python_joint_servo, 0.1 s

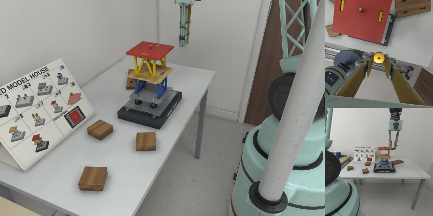R joints 16 17 118 0 44 -46, 610 -162 346, 1 -1 -100, 50 -86 1, 33. Torso joints 111. Base. Camera -131 674 722, 60 -57 -55, -69 -73 1
arm.servo_j([0.271, 0.301, 2.058, -0.005, 0.772, -0.794])
arm.gripper.move(0.033)
torso.move(0.111)
base.move(0.000, 0.000, 0.000)

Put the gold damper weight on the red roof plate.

arm.servo_j([0.221, 0.287, 1.993, 0.001, 0.859, -0.749])
arm.gripper.move(0.023)
